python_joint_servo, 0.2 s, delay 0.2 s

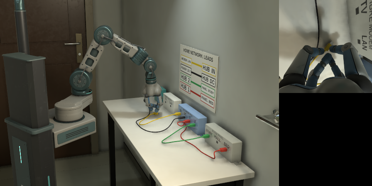R joints -26 74 21 110 -8 43 50, 498 -195 44, 14 0 -99, -4 -100 0, 18, tips 0 -18 157, 30 0 157, 0 19 158, 12 0 137. Torso joints 540. Base. Camera -939 -1351 666, 72 63 -28, 66 -75 0
arm.servo_j([-0.451, 1.293, 0.367, 1.920, -0.141, 0.751, 0.872])
arm.gripper.move(0.018)
arm.move_thumb(0.000, -0.018, 0.157)
arm.move_index(0.030, 0.000, 0.157)
arm.move_middle(0.000, 0.019, 0.158)
arm.move_ring(0.012, 0.000, 0.137)
torso.move(0.540)
base.move(0.000, 0.000, 0.000)

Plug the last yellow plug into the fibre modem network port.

arm.servo_j([-0.448, 1.258, 0.395, 1.889, -0.125, 0.763, 0.881])
arm.gripper.move(0.017)
arm.move_middle(0.000, 0.017, 0.157)
arm.move_ring(0.011, 0.000, 0.137)
